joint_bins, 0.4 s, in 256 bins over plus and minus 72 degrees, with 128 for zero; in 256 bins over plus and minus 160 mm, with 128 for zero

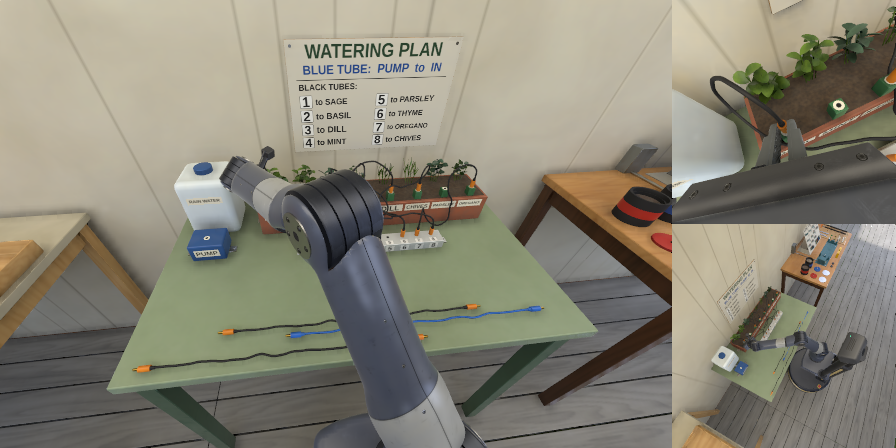R joints -32 45 56 -41 49 61, 694 265 153, 70 -15 -70, -19 -98 2, 12. Torso joints 375. Base. Head -6 41. Camera 25 146 609, 75 -8 -66, -10 -100 0

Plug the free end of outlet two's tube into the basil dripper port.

128 129 130 126 126 131 1 128 128 128 128 128 128
